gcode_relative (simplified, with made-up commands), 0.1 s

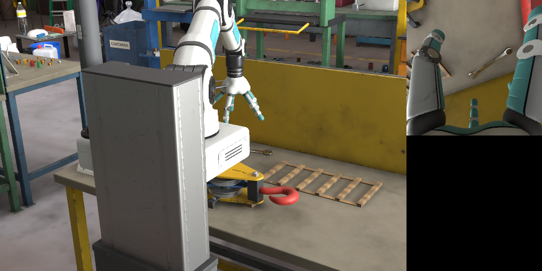R 686 282 178, 0 0 -100, 99 17 0, 158, tips 0 -90 147, 113 -37 129, 53 73 147, -53 73 146, -113 -37 129. Base. Camera -917 -789 833, 74 57 -35, 59 -80 -4

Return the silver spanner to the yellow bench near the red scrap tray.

M2
